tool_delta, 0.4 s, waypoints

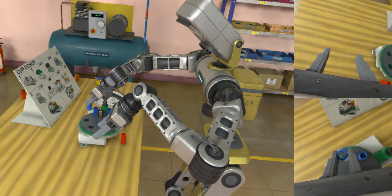R -204 588 1121, -60 77 24, 36 -1 93, 22. L -112 520 794, -67 74 6, 9 0 100, 60. Base. Camera 761, 4 44 90, 100 -9 0

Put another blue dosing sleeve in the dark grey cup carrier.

R447449503503500496495 L500500500 B500500500
